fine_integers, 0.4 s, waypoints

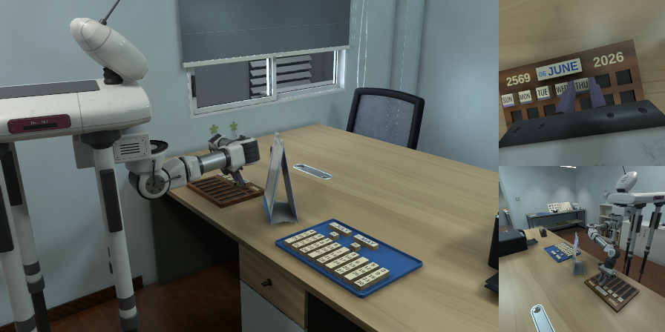R 696 472 796, 45 12 -89, 25 -97 0, 25. Base. Camera 64 -1351 1558, 33 88 -34, 93 -36 -3
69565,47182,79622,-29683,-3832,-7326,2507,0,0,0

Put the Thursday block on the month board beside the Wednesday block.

69553,47185,78711,-29687,-3840,-7340,1804,-8,44,1
